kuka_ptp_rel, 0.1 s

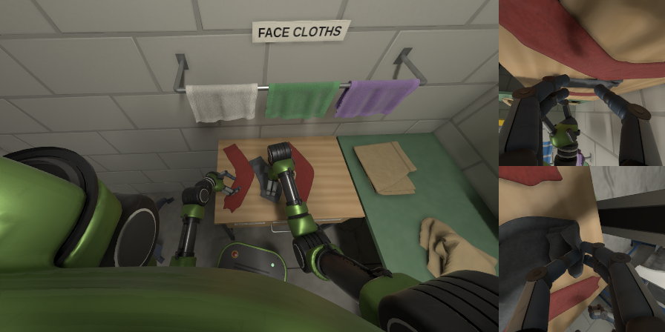R joints -28 13 93 -2 -102 -154, 412 -6 867, -58 -3 -81, -81 -2 58, 0, tips 0 -11 145, 12 6 147, -12 7 148. L joints 11 -30 124 24 -39 -153, 415 167 873, 40 -57 -72, 84 54 4, 36, tips 0 27 145, 12 -26 147, -12 -26 147. Torso joints 648. Base. Head 14 60. Camera 97 17 1637, 48 12 -87, 24 -97 0

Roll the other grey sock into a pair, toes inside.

R: PTP_REL {A1 0.41, A2 1.23, A3 -2.52, A4 0.52, A5 -0.11, A6 -0.65}
L: GRIP(36.5)
